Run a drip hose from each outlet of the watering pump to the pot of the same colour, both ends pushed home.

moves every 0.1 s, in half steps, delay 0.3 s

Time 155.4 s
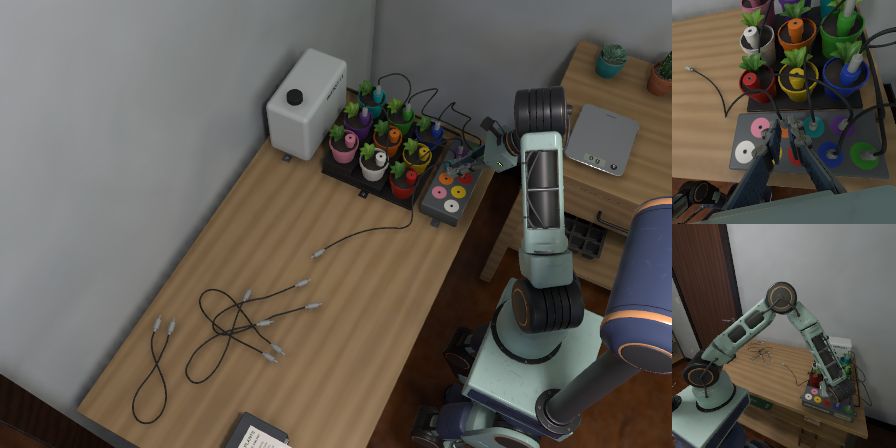C560 R582851496438577514523501597012e595728442

R496510498501500502500
R498512497
R500510500
R500510500
R500514500
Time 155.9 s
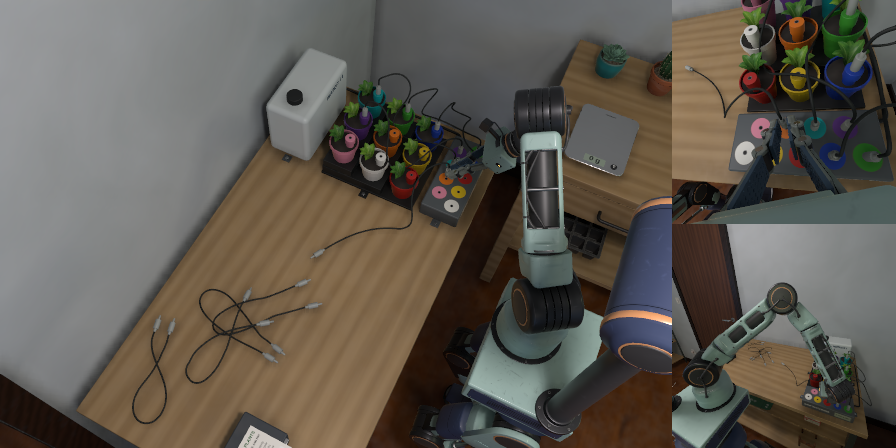C560 R582852496437577514523501597012e595728443

R502520499501500497500
R502526499498500494500
R502536496496500493500
R502542496496500493500
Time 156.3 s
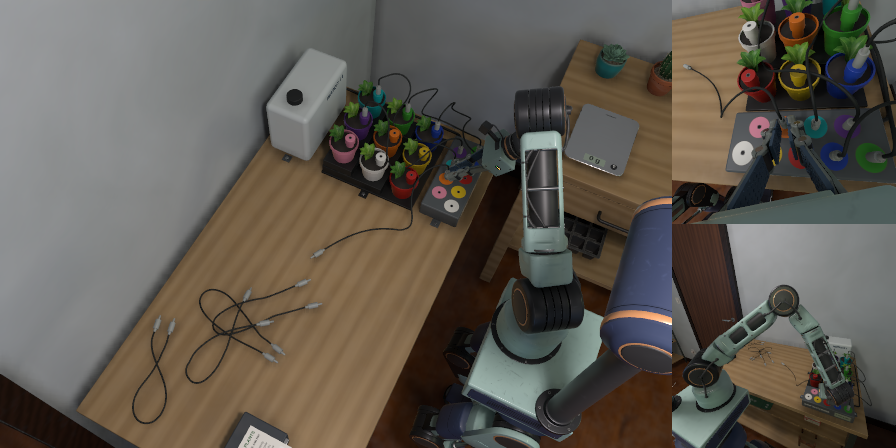C560 R582854496437576514523501597012e595730444

R502546496496502491500e483522511
R502540496e481518508
hold
R502534496494500492500
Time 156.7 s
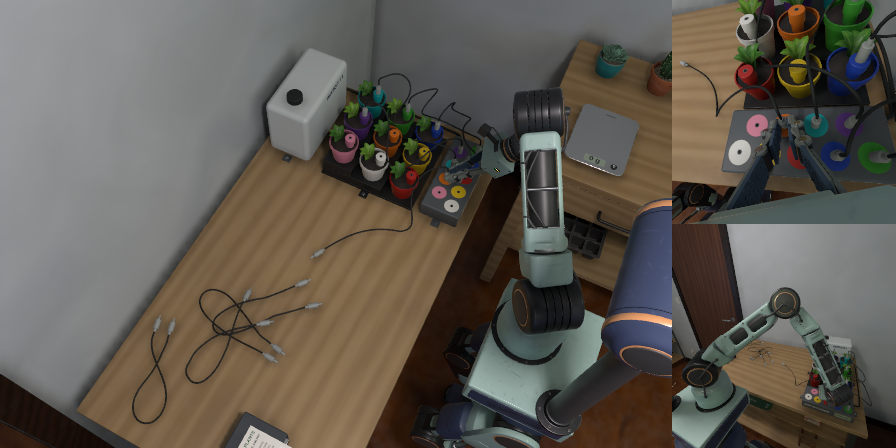C560 R582856496437576514523501597012e595731445

R501514497498500497500
R500498500500500500500
R500494500501500502500
R500492500
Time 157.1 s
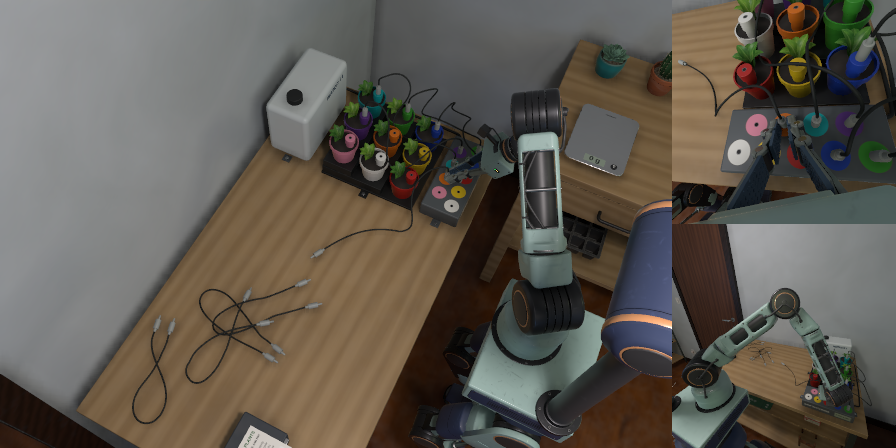C560 R582857496438577514523501597012e594732445

hold
hold
R500496500499500503512
R500500500
R502504499500500500500
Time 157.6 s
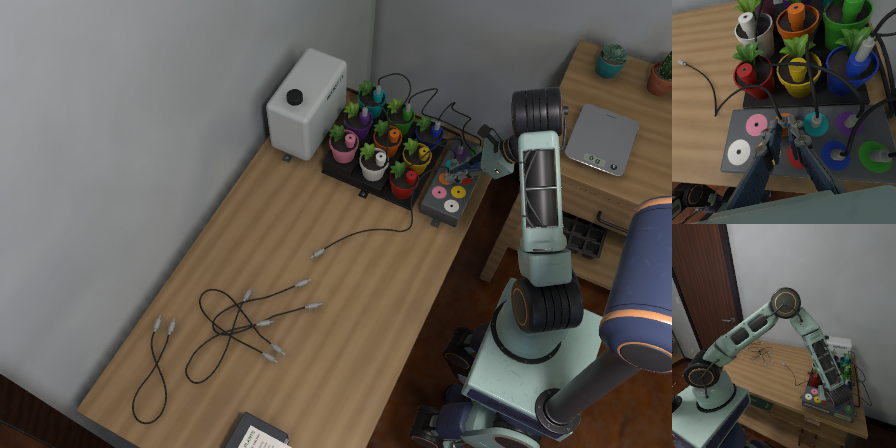C560 R582857496438577515523500597012e595731445

R503500498
R516476494496504501500
R529450493490508499500
R530414492479516502500
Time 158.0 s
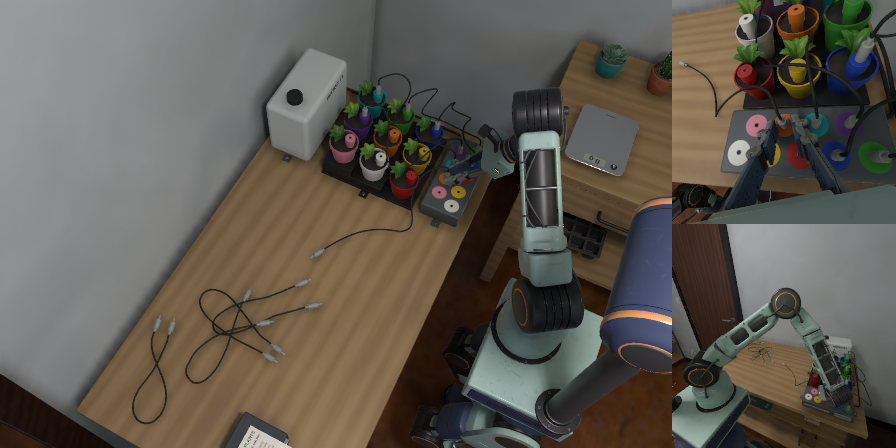C560 R582857496437576514523501597024e595732445

R519388489466526503500
R499386488457532505500e479452454
R477396487450536505500
R450426476447538504500
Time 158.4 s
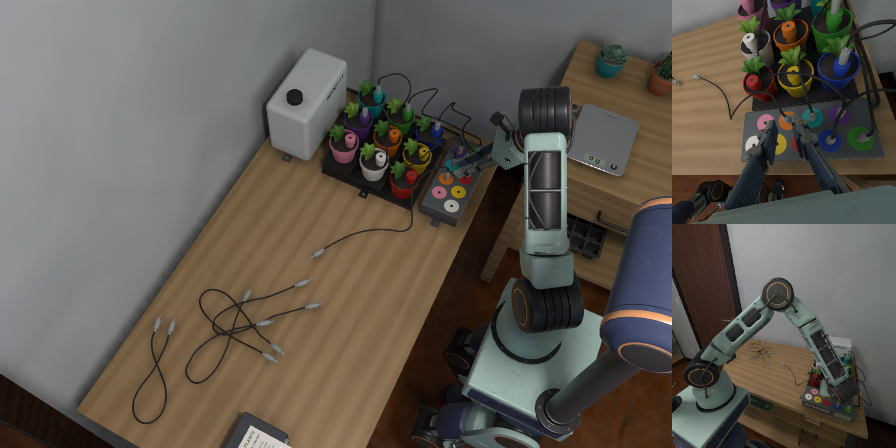C560 R587843494438577512532512594024e596725440

R430448467445540501500
R414474459445540501500
R405488455447540500500
R398500453447538497500
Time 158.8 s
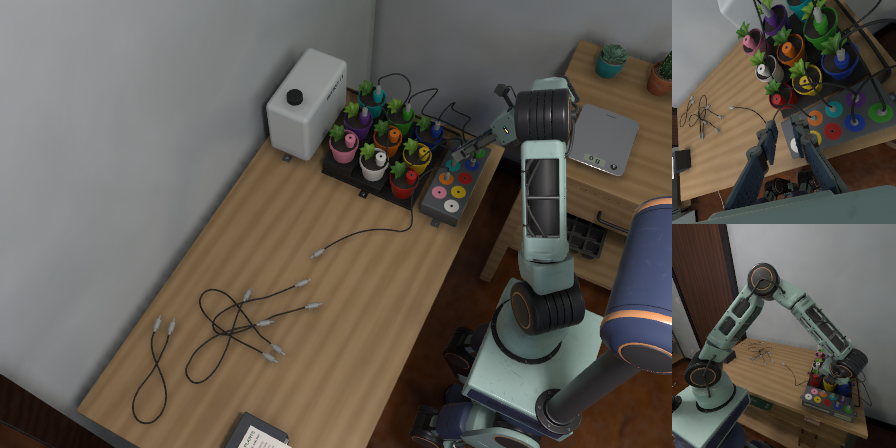C560 R580823490437578501555544571024e591715430

R398508453451536495500
R397516451449538493500e447506485
R400520452449538493500e447512490
R400526452451536492500e449518496
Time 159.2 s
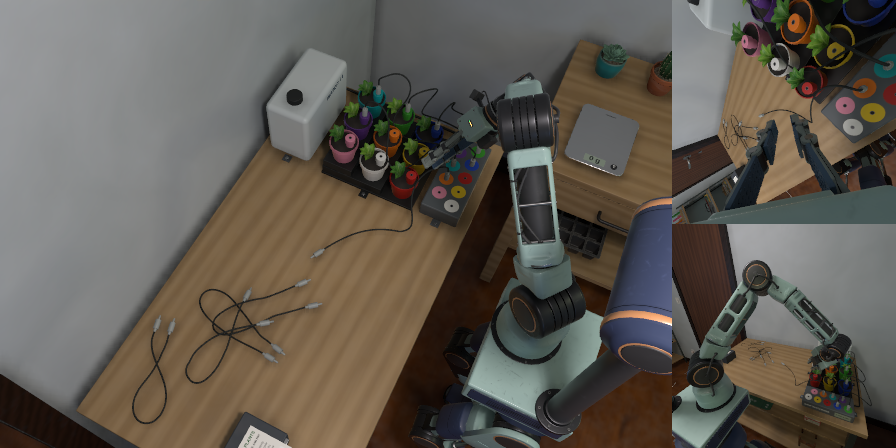C560 R563821482437577490569562537024e581713424

R401532453450536490500
R408540456451536487500
R412550458449536486500
R416562460449536486500
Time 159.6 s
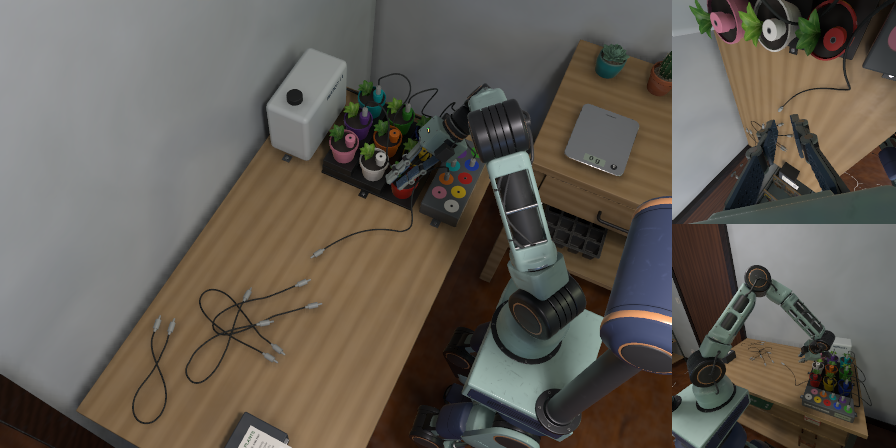C560 R538826470437574477578562487024e570715422

R421574464451536485500
R428582469452534482500
R433588468453532481500e447580526
R444580475463528484500e457572519
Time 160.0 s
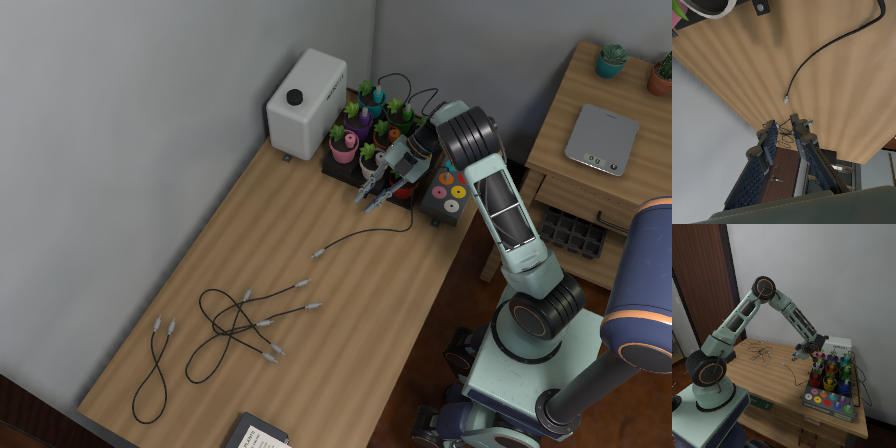C560 R519838461437570466574540447024e559723424

R453570476469522487500e467564515
R466552482479516490500
R478540486486510493500
R491520494
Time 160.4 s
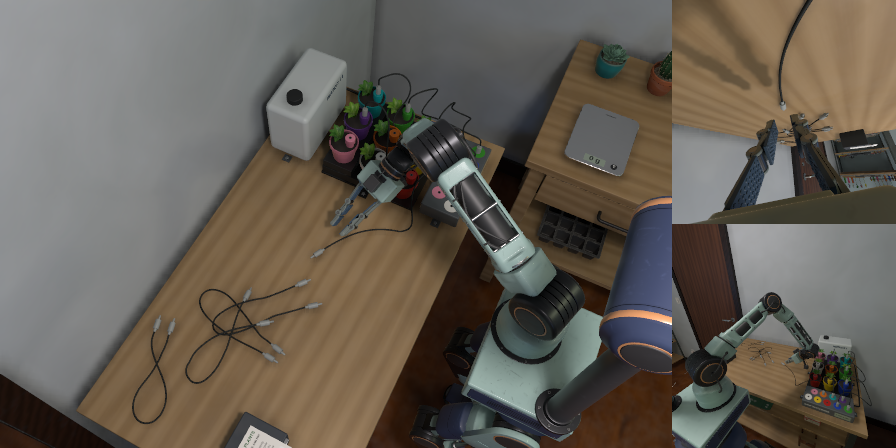C560 R505855455438566457563510423024e548739429

hold
R500500500500502500500
hold
hold
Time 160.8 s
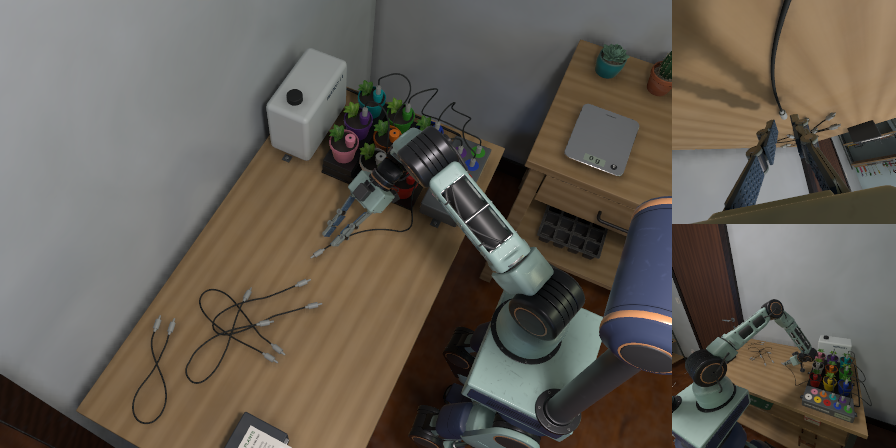C560 R501862453438564455559500419024e545747431

R491508494
R481518489
R476524485498500501500
R476522485499500503500
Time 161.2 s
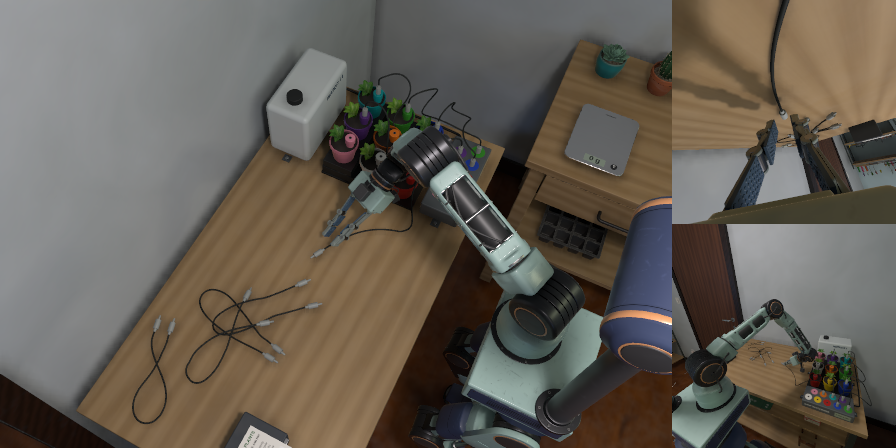C560 R501863453438564455558500419024e545747431

R478518486
R483518485
R486514490
R490510492
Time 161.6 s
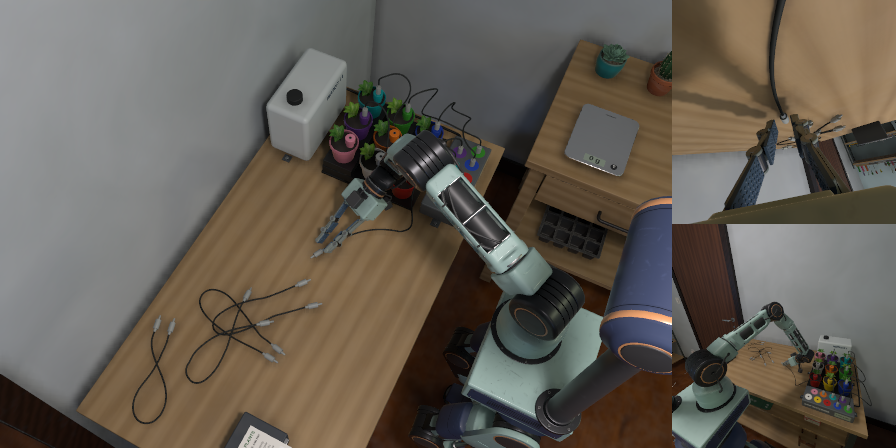C560 R496867450437563455558500419024e543750431

R495506496
hold
hold
R500502500500500500490
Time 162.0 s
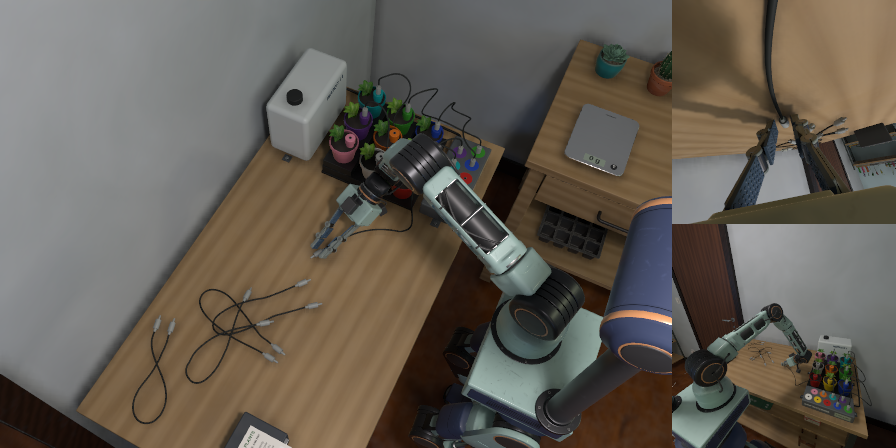C560 R493870448437563455558500419024e541752431

R500502500500500500490
R500502500500500500477
hold
hold
hold
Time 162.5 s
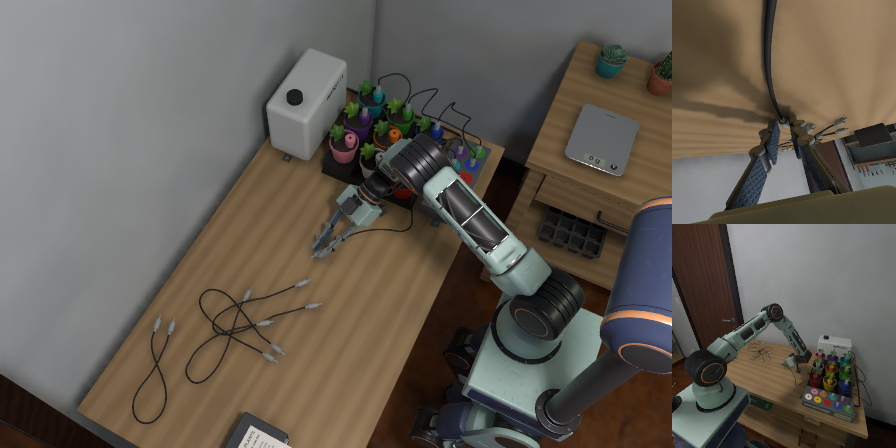C560 R493870448437563455558500419014e541753431

hold
hold
hold
hold
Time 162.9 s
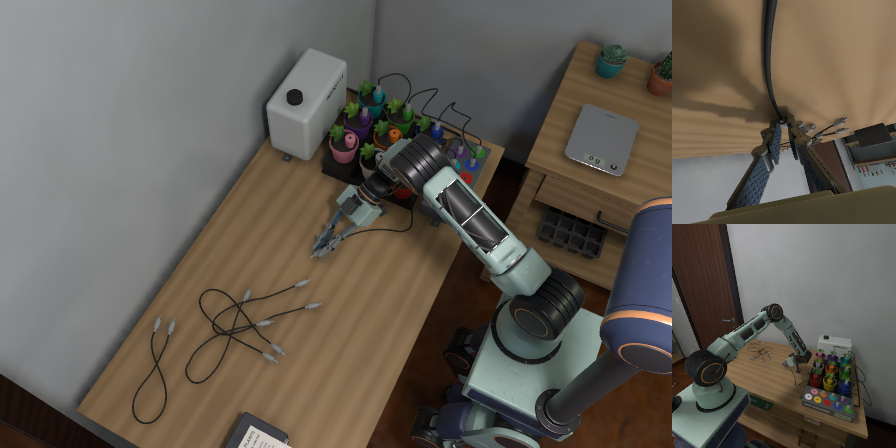C560 R493870448437563455558500419012e541753431

R503472501505500497500
R508440504511498495500
R523408513519496492500e508408447
R540390524524494489500e519394434
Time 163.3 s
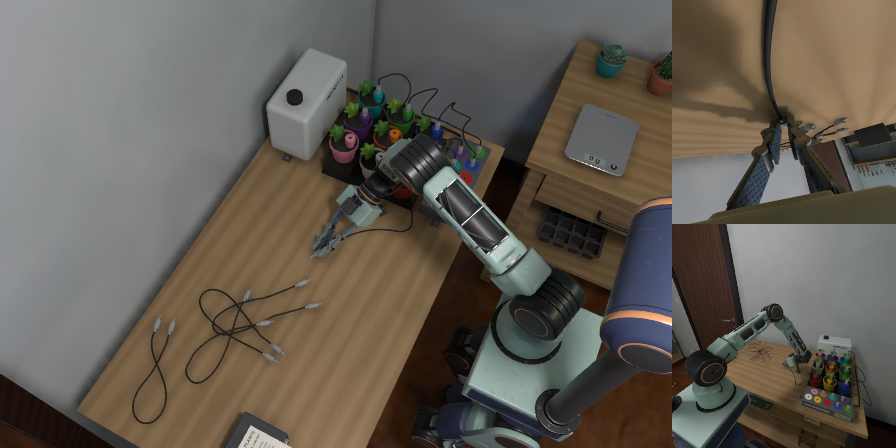C560 R493870448437564455558500419012e541753431

R549382530524492486500e529396432
R553382532523490484500
R554384534521490481500
R557384534519488478500
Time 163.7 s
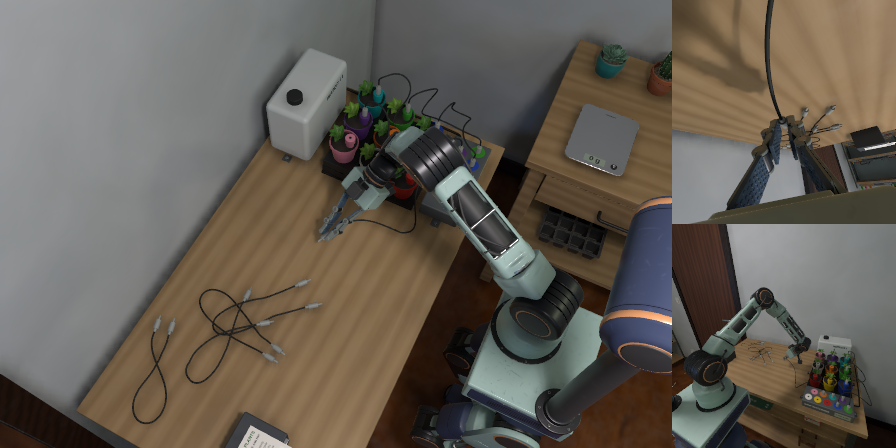C560 R499849451443574464561509421012e544734421

R556386533519488478500
R554388534519488478500
R555386535519486478500e529464457
R556388537517484479500
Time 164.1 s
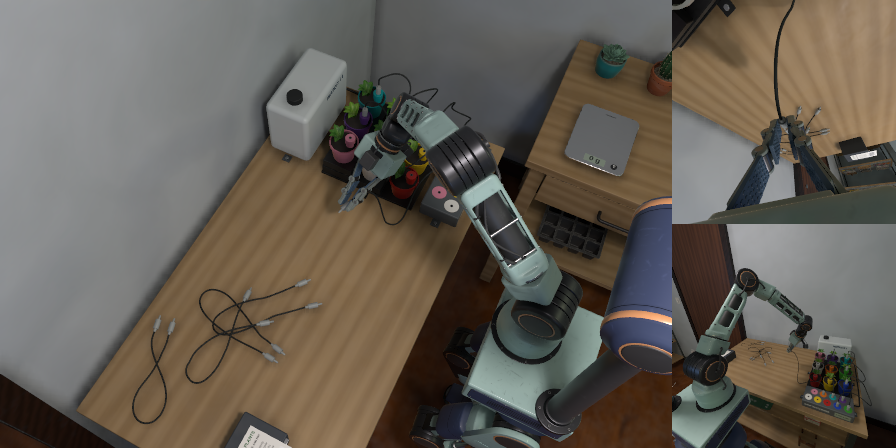C560 R511824458456586473568511427012e552716407

R554388538517484479500
R558392543520484479500
R560404554523482480500
R559422566525480481500
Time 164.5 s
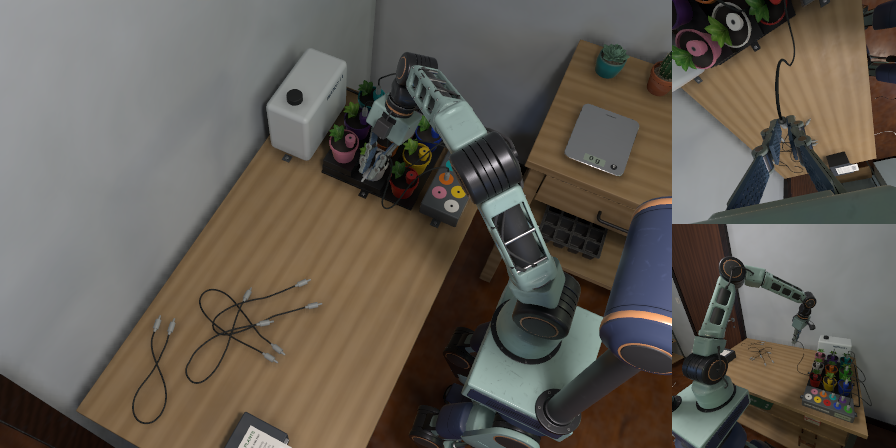C560 R523800465472594482576510436012e560707397

R555456586529480483500
R550488599532480483500
R539526604533482485500e476518518
R529554604537484487500
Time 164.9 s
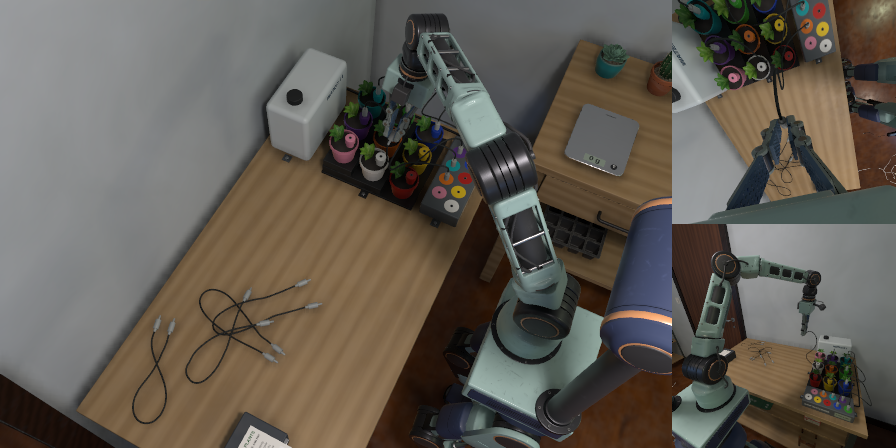C560 R536781478488599496586509449012e565703394

R517580594542484484500
R510596575544486483500
R494614545545488484500
R483628518545490484500
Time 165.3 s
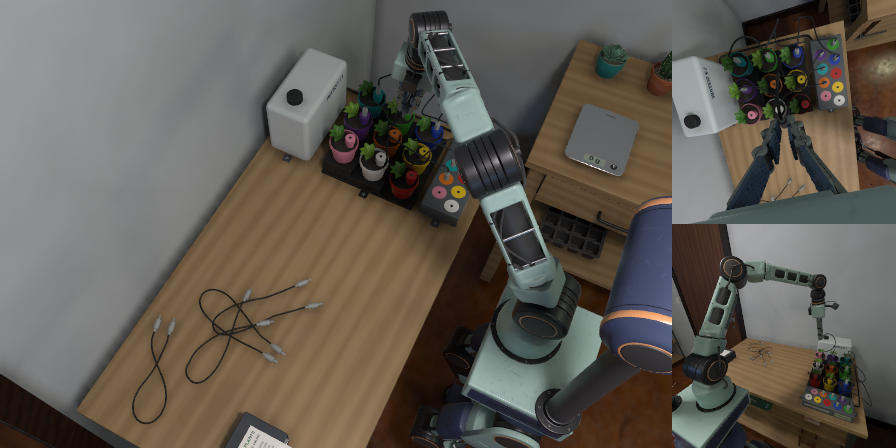C560 R545789500498598520592510463012e561707399

R476634500539492483500
R475628495532494483500
R485604517523496487500
R496568544513496491500
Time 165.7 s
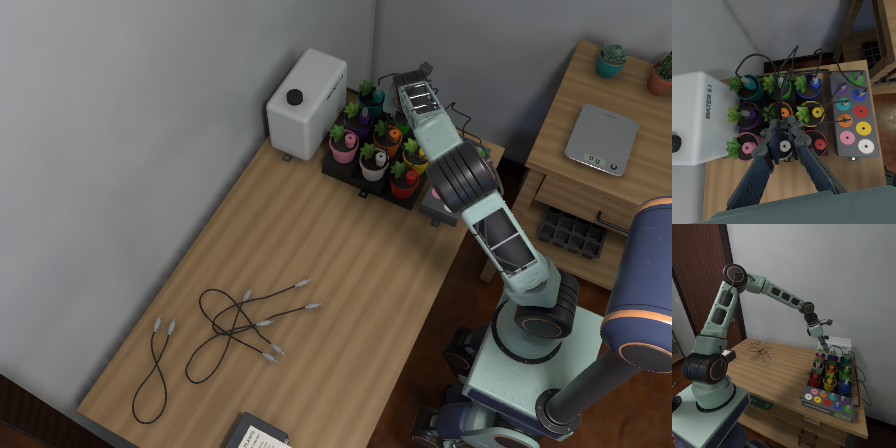C560 R544813508507587549596508474012e551712396

R506538552506498494500
R507516543504498495500
R503504522
R502500506
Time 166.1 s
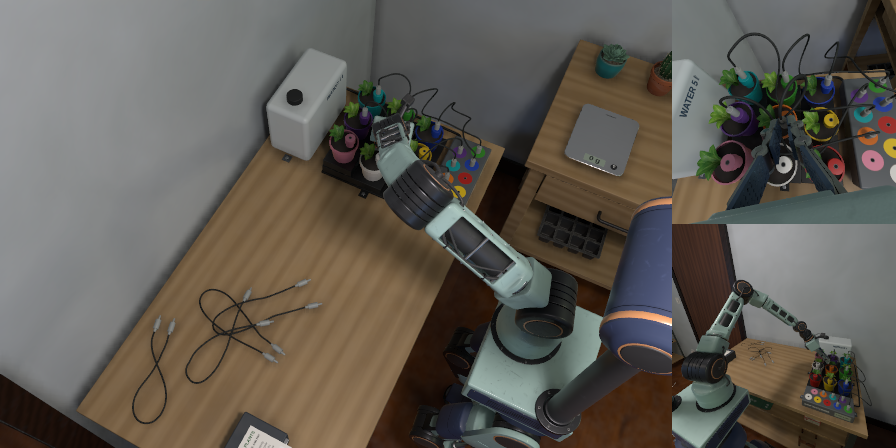C560 R541832514513578561597502477012e536727397

hold
hold
hold
R500506500
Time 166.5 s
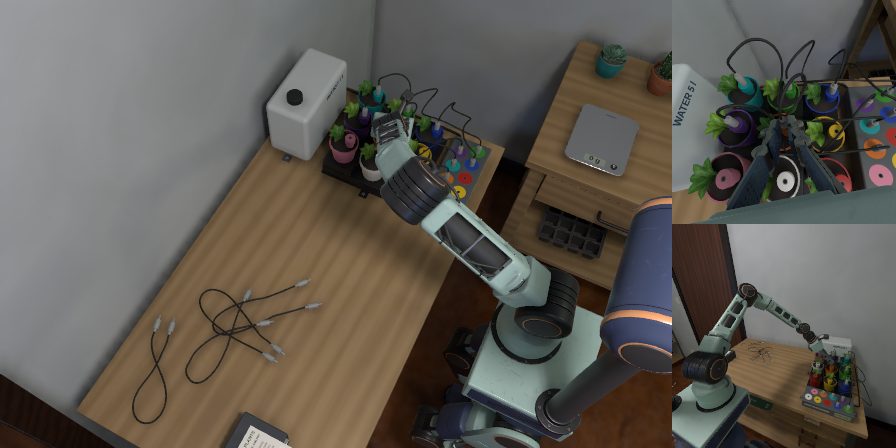C560 R542833518514577563598500478012e534730401

R500510500
R500512500
R500510500
R500512500
R500514500
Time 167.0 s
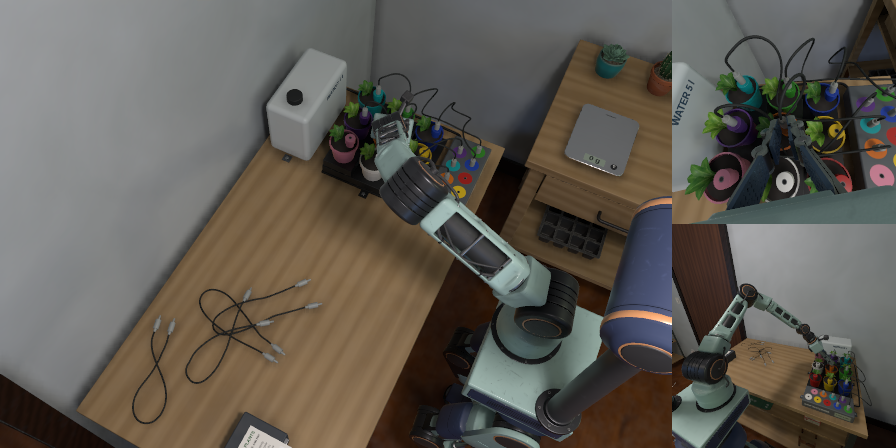C560 R542835518514577563597500478012e534731401

R501522497497500499500
R501530494494500499500
R500544493490500499500
R502552492489500498500
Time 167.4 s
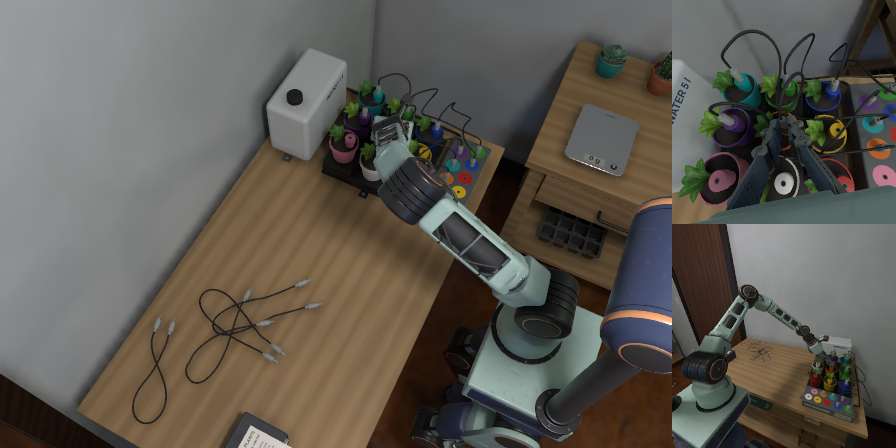C560 R542837518514576563597501478012e534732402

R502556492487500499500
R502556492
hold
R502544492
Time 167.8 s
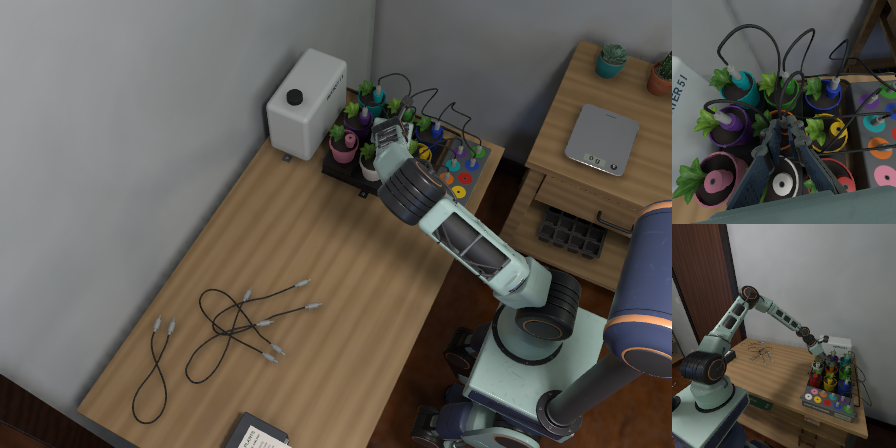C560 R542839518514577563598500478013e533734404

R501520494494500499500
R499496498500500500500
R499492498501500502500
R497490499
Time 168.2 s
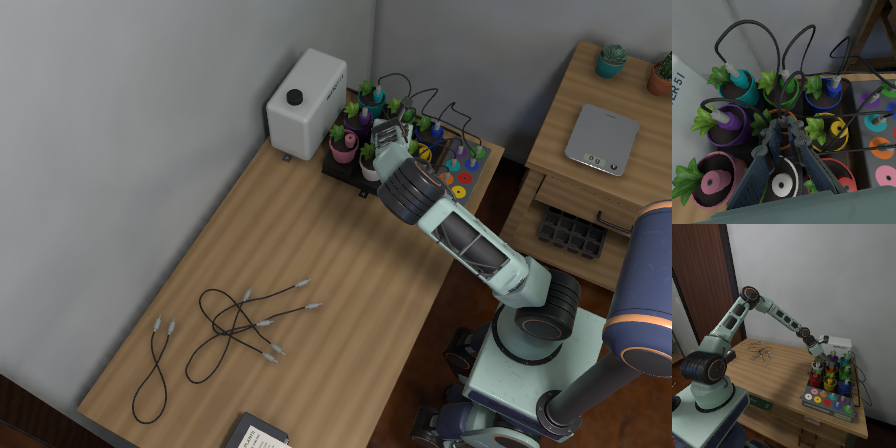C560 R542840518514577562598500478012e533734404

hold
hold
R500496500503500501512
R500500500
hold
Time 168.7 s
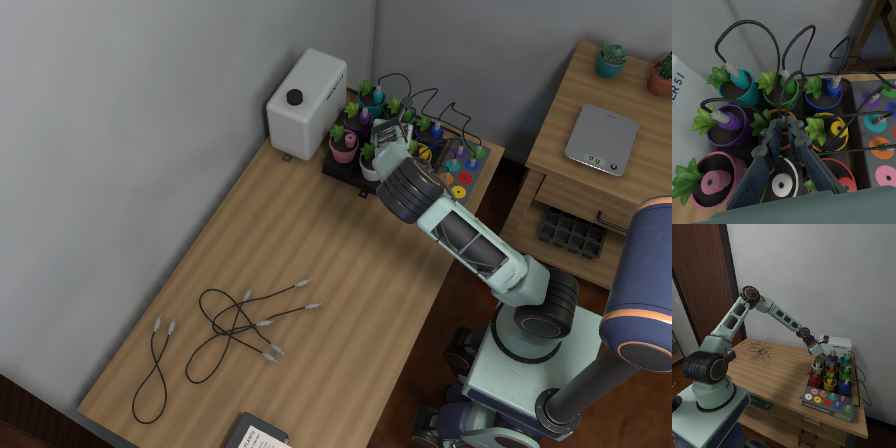C560 R542840518514577562598500478012e533734403

R499502496
R497480485
R495454467497500499500
R488428443
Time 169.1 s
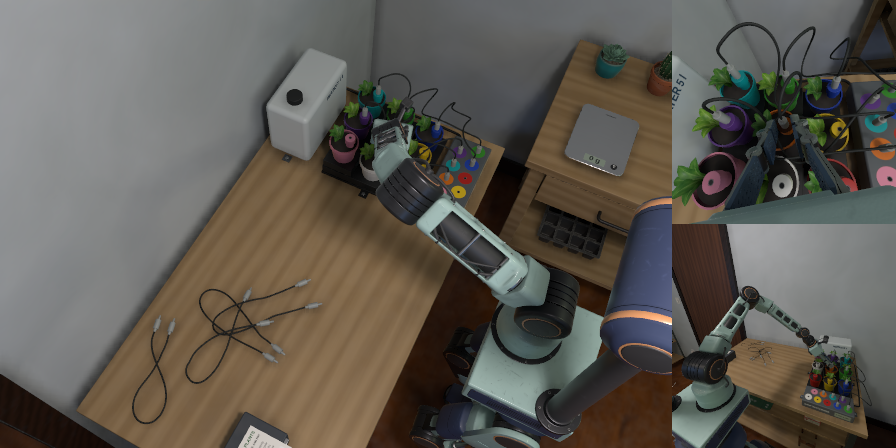C560 R542839518514576564598501478024e533734403

R484410426
R480404417
R480404412500500500540
R479406411500502500540
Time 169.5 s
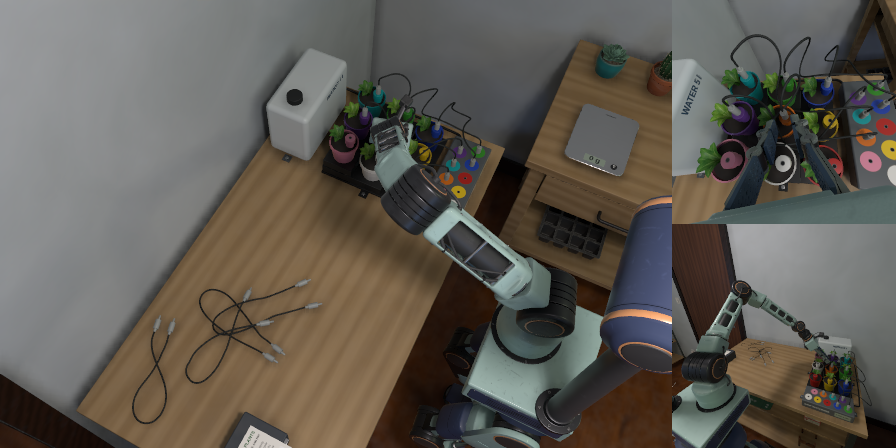C560 R540828510513577563598501478024e534727394

R480410412501502497540e521480387
R482422423501502497540e522490403
R484434433499502498540e524492421
R489452452499502498534
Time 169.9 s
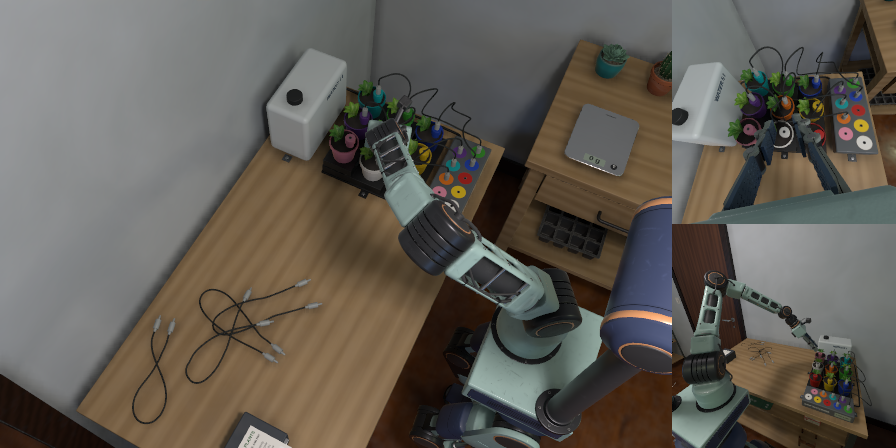C560 R536807491513577563598501478036e540717371

R492466467
R495482482
R498494494500500500500
hold
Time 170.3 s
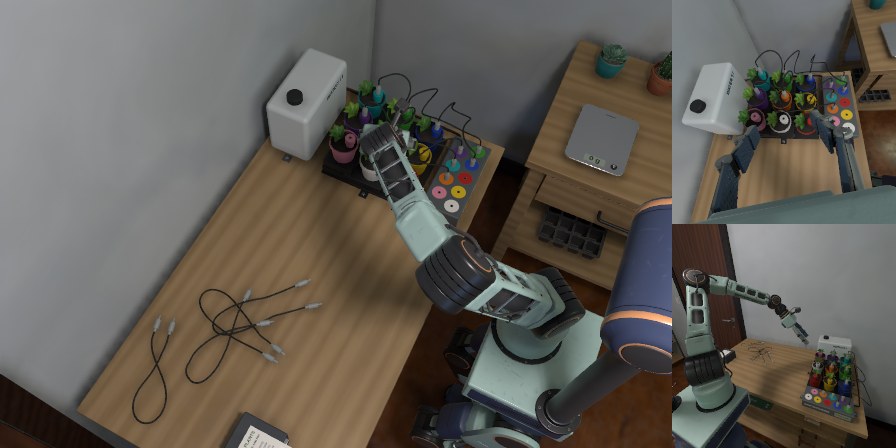C560 R533795478514577562598500478090e545714354

hold
hold
B499503500
B499508500
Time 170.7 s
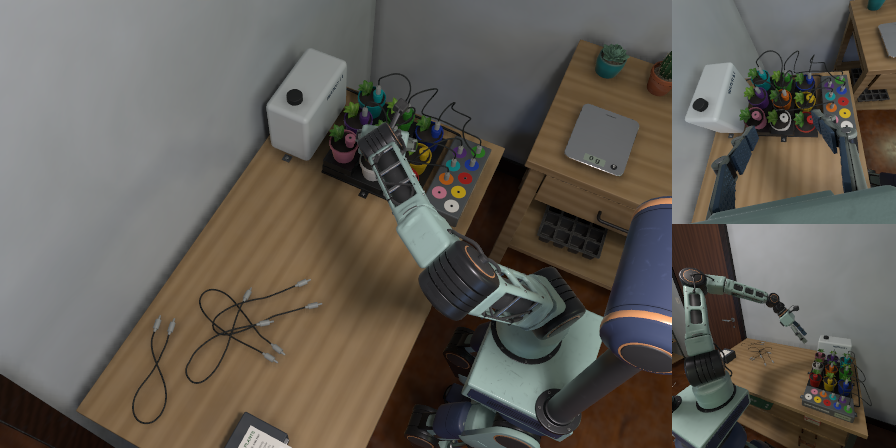C560 R532793477514577562598500478090e546714351

B500514500
B501519500
B500524500
B500528500
B500532500
